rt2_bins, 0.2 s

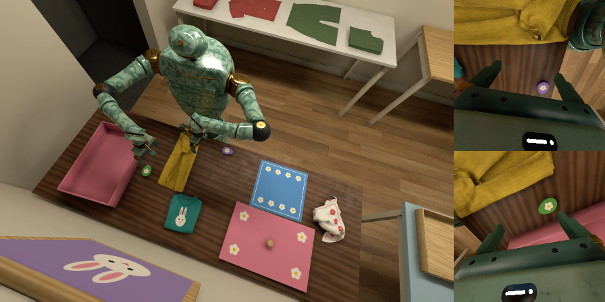R 527 -103 157, 2 0 -100, 99 -15 2, 110. L 371 123 157, 1 -3 -100, -99 15 -1, 110. Base. Camera 809 386 1124, -41 -10 -90, -32 95 5

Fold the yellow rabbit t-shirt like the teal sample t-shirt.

0 123 127 132 128 130 149 1 130 131 132 132 130 150 0 128 128 128
